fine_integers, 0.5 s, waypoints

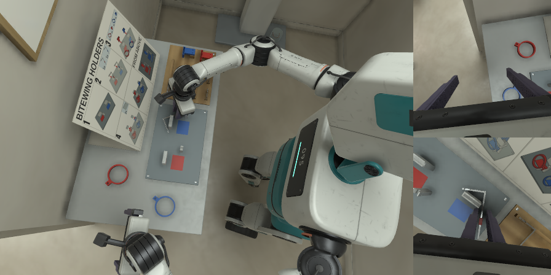R 530 -119 21, 8 6 -100, 65 -76 1, 21. L 524 342 134, 34 7 -94, 21 -98 0, 128. Base. Camera 406 229 960, -2 -30 -95, -94 -32 11
52966,-11919,2129,-29141,-10817,-1474,2100,52406,34226,13387,-30410,-3175,-5434,12800,0,0,0

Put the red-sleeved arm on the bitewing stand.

52966,-11919,1629,-29141,-10817,-1474,0,52396,34220,13392,-30410,-3174,-5435,12800,-18,-1,1
